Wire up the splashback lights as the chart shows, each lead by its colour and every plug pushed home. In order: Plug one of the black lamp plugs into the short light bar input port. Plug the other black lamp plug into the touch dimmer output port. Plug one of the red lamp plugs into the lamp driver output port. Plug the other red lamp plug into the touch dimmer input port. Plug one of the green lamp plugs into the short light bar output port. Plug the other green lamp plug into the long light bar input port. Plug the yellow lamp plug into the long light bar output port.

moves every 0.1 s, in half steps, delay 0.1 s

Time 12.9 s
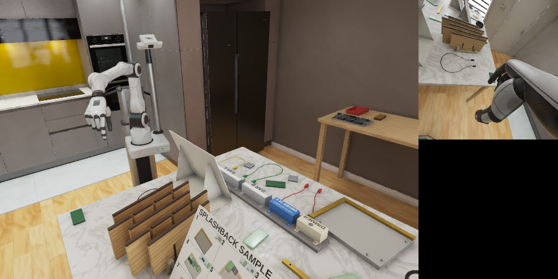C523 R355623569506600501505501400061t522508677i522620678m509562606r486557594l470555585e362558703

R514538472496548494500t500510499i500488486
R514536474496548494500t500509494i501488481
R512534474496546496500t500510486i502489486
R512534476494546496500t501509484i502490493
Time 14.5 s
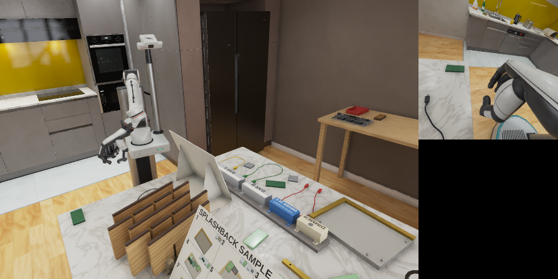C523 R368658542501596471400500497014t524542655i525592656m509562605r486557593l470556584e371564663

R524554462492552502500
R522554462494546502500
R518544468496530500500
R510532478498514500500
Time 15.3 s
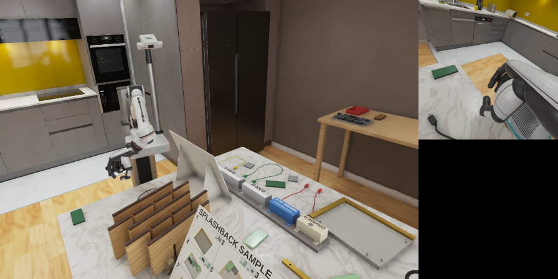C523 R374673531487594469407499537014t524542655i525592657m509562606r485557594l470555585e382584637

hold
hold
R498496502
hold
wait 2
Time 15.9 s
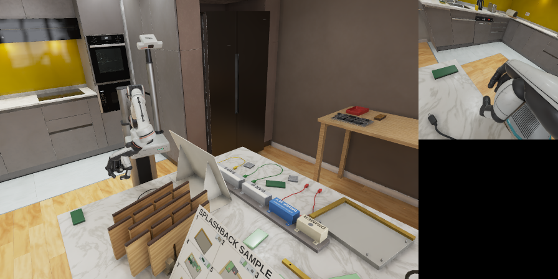C523 R374673531487594468407499537014t524542655i525592657m509562606r485557594l470555585e382583637

B501500500
B510501500
B525501500
B540502501
B550503501
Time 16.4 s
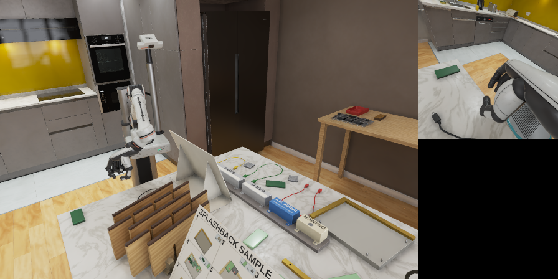C523 R376672528487594468407500537014t524542655i525592657m509562606r485557594l470555585e384583633

R500500500500502500500 B555504501
R500498500 B553503501
B545502501
B532502500
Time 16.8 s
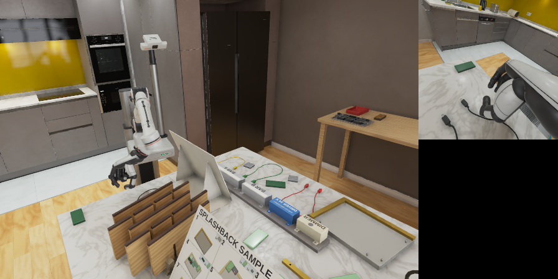C523 R387673507487594468407500537014t524542655i525592657m509562606r485557594l470555585e395584613

B517501500
hold
hold
hold
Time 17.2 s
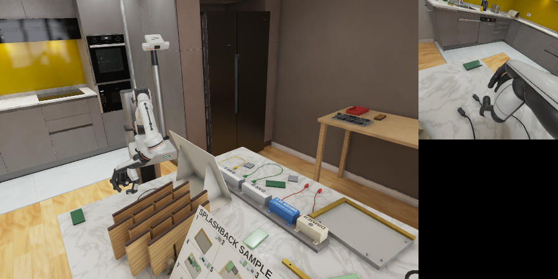C523 R391673500487594469407499537014t524542655i525592657m509562606r485557594l470555585e399583605

hold
hold
hold
hold
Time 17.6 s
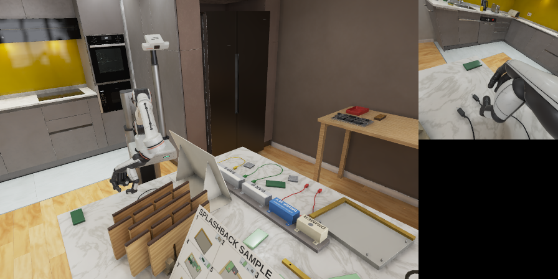C523 R391673500487594468407500537014t524542655i525592657m509562606r485557594l470555585e399584605

R498486502
R500478502
R500498506
R502528508
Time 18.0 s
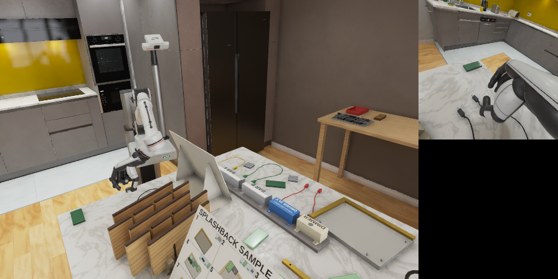C523 R391670500487594468407500537014t524542655i525592657m509562606r485557594l470555585e399583606

R502552504
R500554500
R498542498500498498500
R496522496
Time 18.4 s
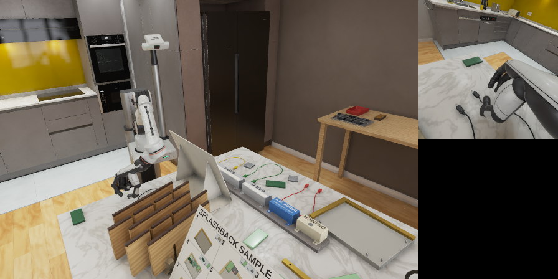C523 R392681500487594468407500537014t524542655i525592657m509562606r485557594l470555585e400585604

R496508498
hold
hold
hold
R496502496
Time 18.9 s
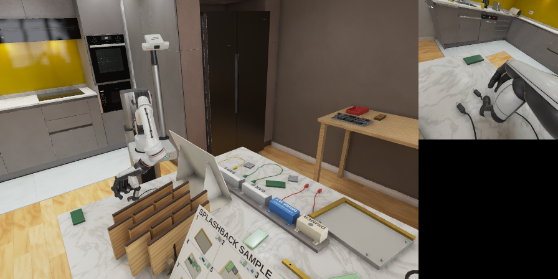C523 R391683499488594468407500536014t524542655i525592657m509562606r485557594l470555585e400586603

R492510488
R488518480500502500500
R486522478
R488526480
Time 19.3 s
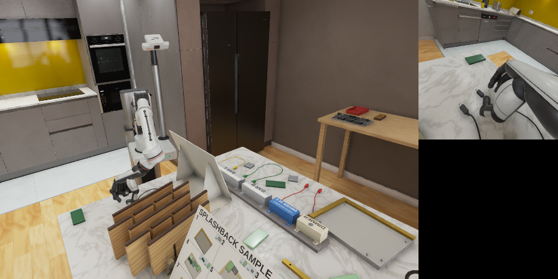C523 R390686496488594469407500537014t524542655i525592657m509562606r485557594l470555585e400589600

R490528484498500502500
R494524492
R498518498
R498510502
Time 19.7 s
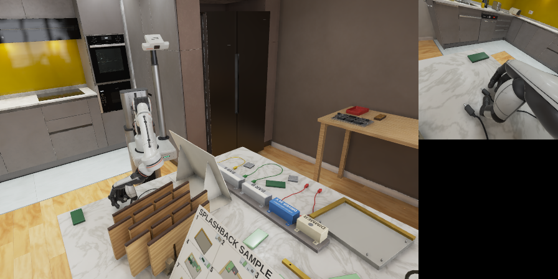C523 R388692493487594468407499537014t524542655i525592657m509562606r485557594l470555585e400594597

R498508502
R500506502
R500506502
R500506502
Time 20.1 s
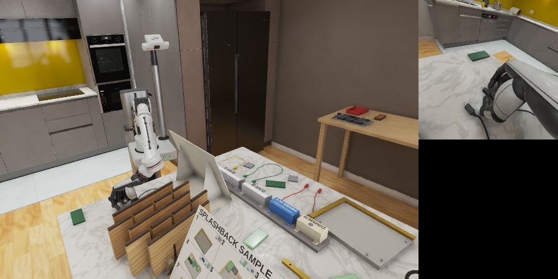C523 R388694493487594468407500537014t524542655i525592657m509562606r485557594l470555585e400594596

R498506502
hold
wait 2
R500500502
R500504502
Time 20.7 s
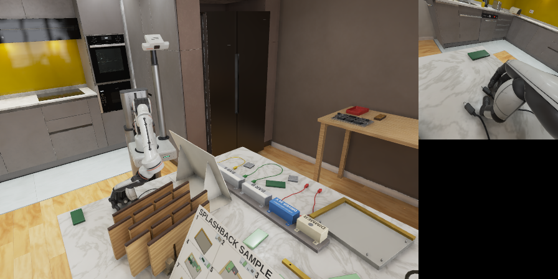C523 R388695493487594468407500537014t524542655i525592657m509562606r485557594l470555585e400595596

R500506502
R500504500
hold
hold
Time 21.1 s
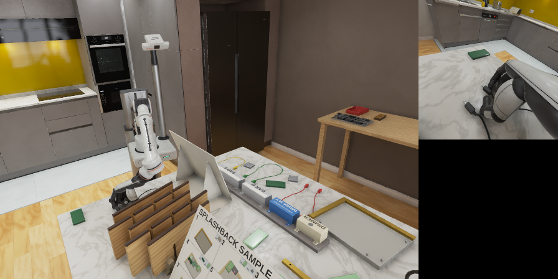C523 R388696493487594468407500537014t524542654i525592657m509562606r485557594l470555585e400595595

R496500502t500503500i500497500
R494498502t500505500i500495500
Ri500495500
Ri500495500
R498498502i501495500
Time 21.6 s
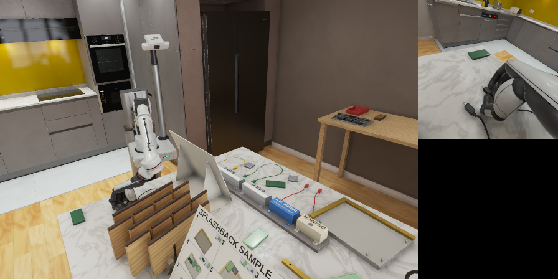C523 R387696493487594468407500537007t524547654i525588657m509562605r485557594l470555585e400595595

Rt500501500i501495500
Rt500502500i501495500
Rt500503500i500495500
Rt500502499i500496498
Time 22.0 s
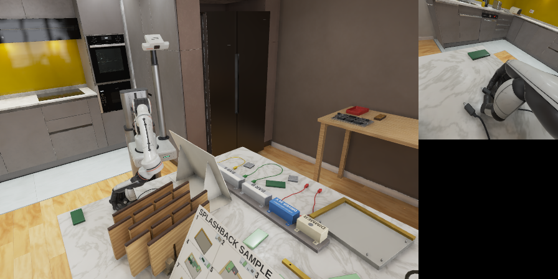C523 R387696493487594468407500537003t524548654i526583657m509562605r485557594l470555585e400595595

Rt502511495i502489494m500500496r500500497l501501497
Rt503519491i504482489m500499495r500500496l501501496
Rt503521490i504481488r500500496
Rt503521490i503480488m500500495r500500496l501501496
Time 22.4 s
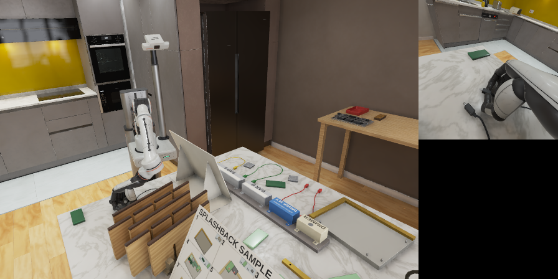C523 R387696493487594468407500537000t524551653i529580656m509561601r486557590l470556581e400595595

Rm500500495r500501496
Rt505521490r500501496l501501497
Rm500500496r500501496l500501497
Rm500500496r500501496l500501497
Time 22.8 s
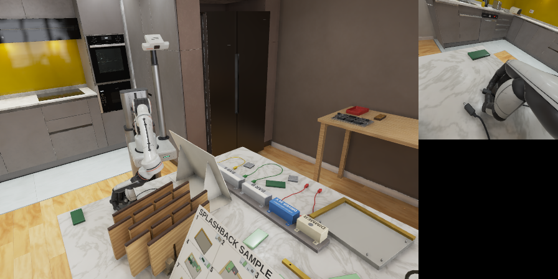C523 R387696493487594468407500537000t522551654i526580657m509561596r486558586l470557578e400595595

hold
Rm500501496r500501496l500501497
hold
hold
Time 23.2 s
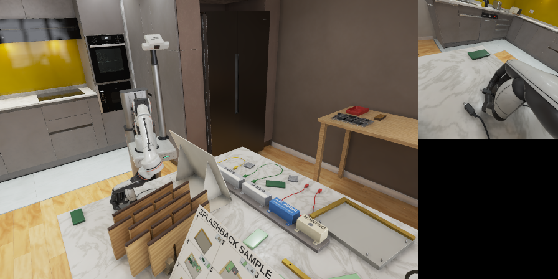C523 R387696493487594468407500537000t522551654i526580657m509562591r486559581l469559574e400595595

R500496500t506521489m500502499r499502499l500500499
R500494500
R500490502
R498486502
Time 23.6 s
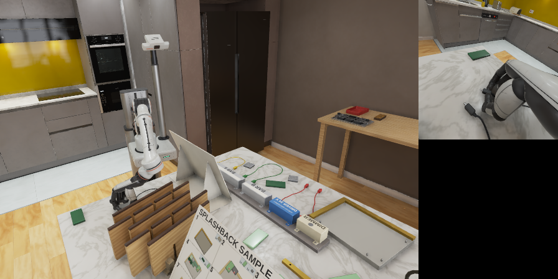C523 R387696493487594468407500537000t523551654i526580657m509564589r485560580l469559572e400595595

R498484502
R498480502
R500470502
R500456502
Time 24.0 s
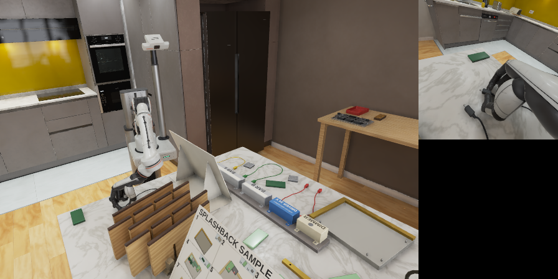C523 R387693493487594468407500537000t524551654i526580657m509564589r485561580l469559572e399594596

R500444502500498500500
R500440504500496500500
R500436506498494500500
R502432506498490500500
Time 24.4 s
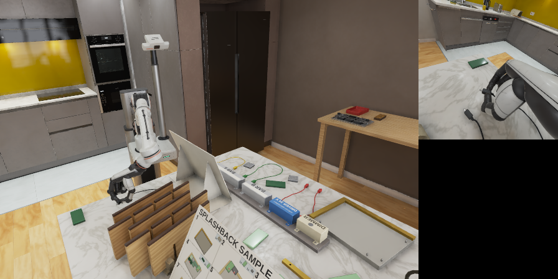C523 R387680493488594467406500535000t524551654i526580657m509564589r485561580l469559572e398589600

R500420506496486502500
R500410506496482502500
R500398508496482502500
R502390508496480502500
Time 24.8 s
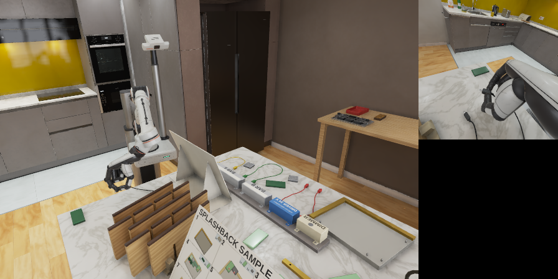C523 R388665494490593464403500526000t524551654i526580657m509564589r485561580l469559572e396580608

R502382508494478502500
R502378510494478500500
R502376512494476500500
R502380512494476500500
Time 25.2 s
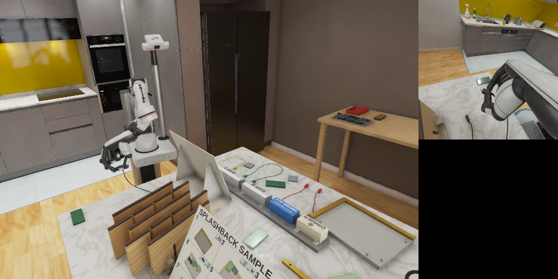C523 R389637495497591459400500507000t524551654i526580657m509564589r485561580l469559572e393571620

R502382512494476500500
R502380512494474500500
R502380512492472500500
R502378512492472498500
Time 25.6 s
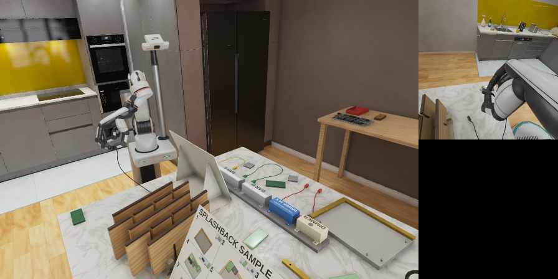C523 R390611497505589455401500487000t524551654i526580657m509564589r485561580l469559572e388564632

R502378514492472498500
R502380518492474498500
R500380522492472498500
R500382528494472496500
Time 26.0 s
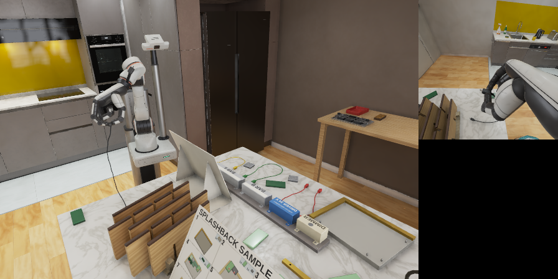C523 R392585500516587452406499467000t524551654i526580657m509564589r485561580l469559572e385561641

R500384534494472496500
R498390542492474496500
R498396550492472496500
R496406558494474496500
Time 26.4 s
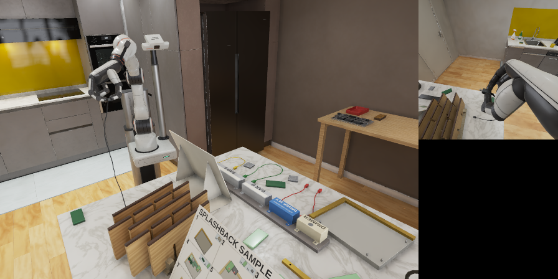C523 R392560508528584453414499448000t524551654i526580657m509564589r485561580l469559572e382560647

R494416566494474494500
R492426572494474494500
R492430582496476496500
R492436586496478496500
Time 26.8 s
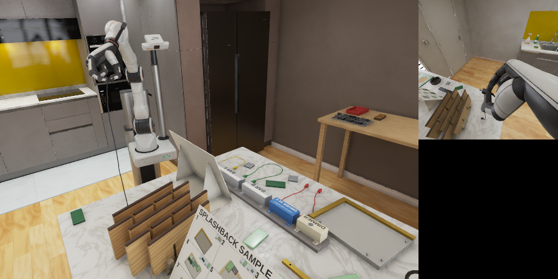C523 R392543523539581456426499432000t524551654i526580657m509564589r485561580l469559572e379558655

R490444590496478494500
R488450594498478494500
R488460588498480496500
R490472576500482498500
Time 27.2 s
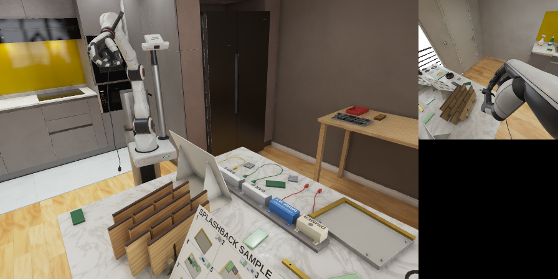C523 R391530543549578461438499421000t524551654i526580657m509564589r485561580l469559572e378558667

R492482566500486498500
R492488558500490498500
R492490556502494498500
R494492554502496500500
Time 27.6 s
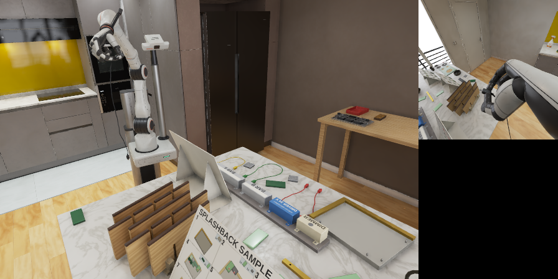C523 R389526557554576465446499416000t524551654i526580657m509564589r485561580l468559572e380558676

R494492552502496500500
R494492544
R496496524
hold
